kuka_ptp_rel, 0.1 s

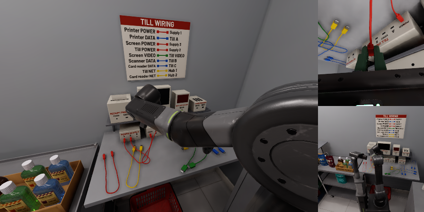R joints -100 17 80 -29 73 74, 133 500 1099, 43 27 -86, -54 84 -1, 11. Torso joints 350. Base. Head 60 24. Camera -124 81 1426, 46 79 -41, 86 -51 0

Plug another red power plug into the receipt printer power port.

PTP_REL {A1 -1.79, A2 0.79, A3 -1.39, A4 0.63, A5 -0.86, A6 -3.40}
GRIP(0.0)
